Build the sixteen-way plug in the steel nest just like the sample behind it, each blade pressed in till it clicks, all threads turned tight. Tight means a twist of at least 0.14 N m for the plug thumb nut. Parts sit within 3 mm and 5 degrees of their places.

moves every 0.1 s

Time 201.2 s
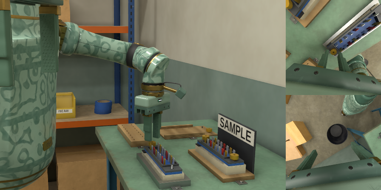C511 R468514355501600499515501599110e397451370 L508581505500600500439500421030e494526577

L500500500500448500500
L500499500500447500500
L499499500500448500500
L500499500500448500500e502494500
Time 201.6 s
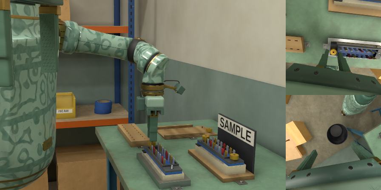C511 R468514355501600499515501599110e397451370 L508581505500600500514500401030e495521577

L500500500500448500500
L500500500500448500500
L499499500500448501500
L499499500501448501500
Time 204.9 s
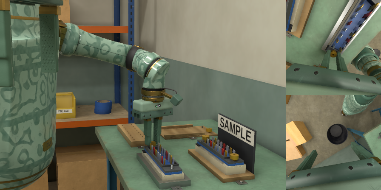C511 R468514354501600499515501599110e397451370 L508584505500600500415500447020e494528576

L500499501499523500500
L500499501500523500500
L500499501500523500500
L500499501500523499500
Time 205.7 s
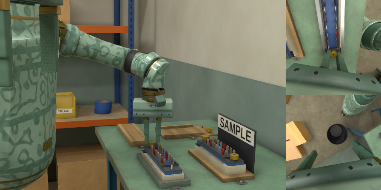C511 R468514354501600499515501599110e397451370 L508584505500600500400500502020e493531577

hold
hold
hold
hold
L500499500500506499500
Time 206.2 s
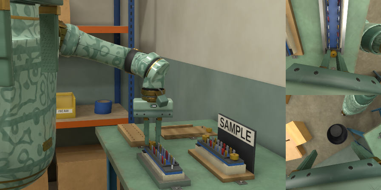C511 R468514355501600499515501599110e397451370 L508585505500600500400500495020e493531577

L500499500500512499500
L500499500500509500500
L500499500500504500500
hold
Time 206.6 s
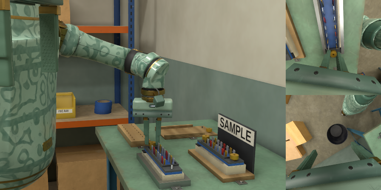C511 R468514355501600499515501599110e397451370 L508584505500600500400500506020e493531577

hold
L500499500500501500510
hold
hold
hold
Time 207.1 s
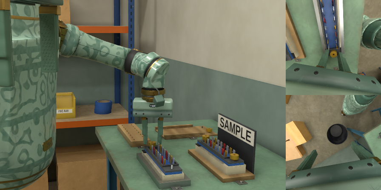C511 R468514354501600499515501599110e397451370 L508584505500600500400500506030e493531577

L499497500
L499491500
L501487502
L503485505
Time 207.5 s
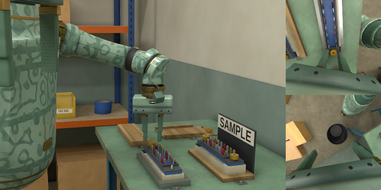C511 R468514354501600499515501599110e397451370 L508581505500600500400500507030e493529577

L505488508500496500500
L509493511500490500500
L512497516500484500500
L516499521500479500500
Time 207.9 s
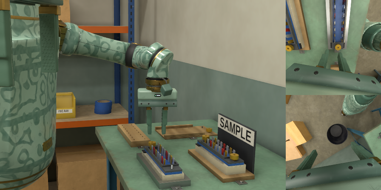C511 R468514354501600499515501599110e397451370 L512578510500600500400500493030e492525581

L518500525500475500500
L519499526500473500500
L520499526500470500508
L520499526500467500500
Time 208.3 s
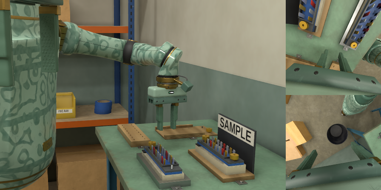C511 R468514355501600499515501599110e397451370 L519578520500600500409500459034e489523587

L520500526500464500500
L520500526500461500500
L519499525500458500500
L519499526501455500500
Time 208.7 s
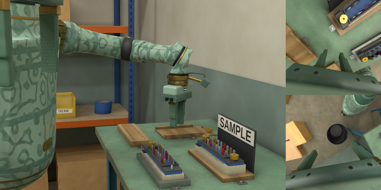C511 R468514355501600499515501599110e397451370 L529578533500600499453499412038e486520592

L520499526501453500500
L520499526500452500500
L520500526500451499500
L520500526500452499500
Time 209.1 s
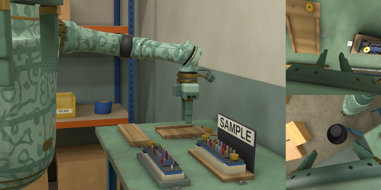C511 R468514355501600499515501599110e397451370 L538578544500600500524500403038e485518594

L520499526500453500500
L520499526500454500500
L519500526500457500500
L519500526500460500500
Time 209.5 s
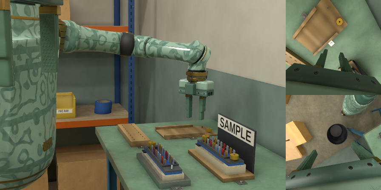C511 R468514355501600499515501599110e397451370 L546578554500600500576500435038e485516594

L520503525500463500500
L519508524500466500500
L517512522501470500500
L515515520501473500500
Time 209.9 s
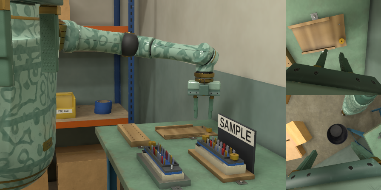C511 R468514355501600499515501599110e397451370 L555581567500600499600500490038e487517591

L513516516500475499500
L510515513500477499500
L507512509500482500500
L505509506501490500500
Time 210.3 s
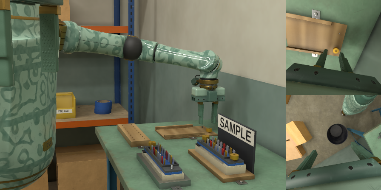C511 R468514355501600499515501599110e397451370 L560588573500600499597500525038e490519587

L503505503501496499500
hold
hold
L499499500500500500500
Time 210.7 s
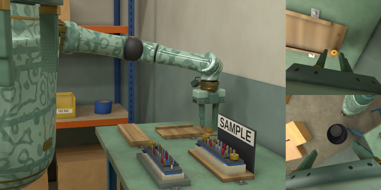C511 R468514355501600499515501599110e397451370 L561589573501600500596499528038e490520587

hold
L501502500
L502508499
L502511499e504502493
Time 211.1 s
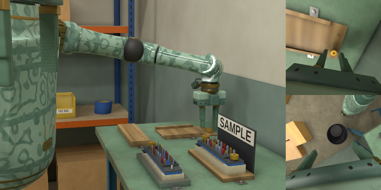C511 R468514355501600499515501599110e397451370 L561591573500600500596500528038e491521586

L502510499
L501505499
L500502500
L500500500
hold
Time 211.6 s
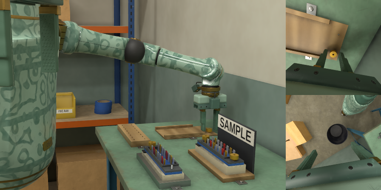C511 R468514355501600499515501599110e397451370 L562594573500600500596500528038e492521584

L500499500500500500462
hold
hold
hold
